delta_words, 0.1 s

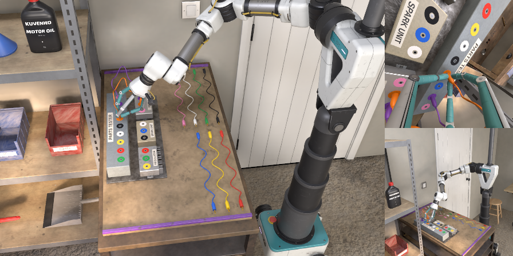R -274 1136 1238, -56 83 -6, -82 -56 -14, 9, tips 0 -8 196, 8 9 198, -9 9 198. Base. Camera 1229, 1 70 72, 100 -2 0

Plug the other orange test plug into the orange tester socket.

R right 2 down 15 away 2 tipright 1 open 11t500507498i467485483m532486485 B500500500
